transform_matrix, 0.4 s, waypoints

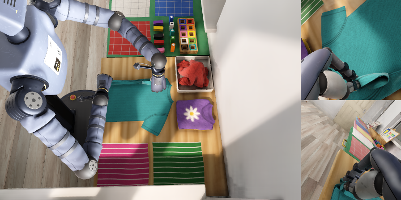R 257 57 798, 0 41 -91, 0 91 41, 0, tips 13 38 125, 21 49 125, 5 51 126, -13 47 121, -28 49 109. L 535 16 828, 0 41 -91, 0 91 41, 0, tips 16 -38 125, 21 -51 126, 7 -49 126, -12 -47 122, -27 -49 109. Base. Camera 488 -535 1985, 2 37 -93, 100 -3 1
right matrix: -1.000 -0.001 0.000 0.257 -0.001 0.914 0.407 0.057 -0.001 0.407 -0.914 0.798; gripper: 0.000; thumb: 0.013 0.038 0.125; index: 0.021 0.049 0.125; middle: 0.005 0.051 0.126; ring: -0.013 0.047 0.121; little: -0.028 0.049 0.109
left matrix: -1.000 -0.002 -0.001 0.535 -0.002 0.914 0.405 0.016 0.000 0.405 -0.914 0.828; gripper: 0.000; thumb: 0.016 -0.038 0.125; index: 0.021 -0.051 0.126; middle: 0.007 -0.049 0.126; ring: -0.012 -0.047 0.122; little: -0.027 -0.049 0.109
base: 0.000 0.000 0.000

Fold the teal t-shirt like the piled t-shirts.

right matrix: -1.000 0.001 -0.004 0.257 -0.001 0.887 0.462 0.050 0.004 0.462 -0.887 0.795; thumb: 0.019 0.072 0.108; index: 0.019 0.030 0.116; middle: 0.005 0.041 0.121
left matrix: -1.000 -0.002 -0.002 0.535 -0.003 0.887 0.462 -0.005 0.001 0.462 -0.887 0.810; thumb: 0.019 -0.071 0.108; index: 0.019 -0.031 0.117; middle: 0.005 -0.038 0.120; ring: -0.012 -0.048 0.122
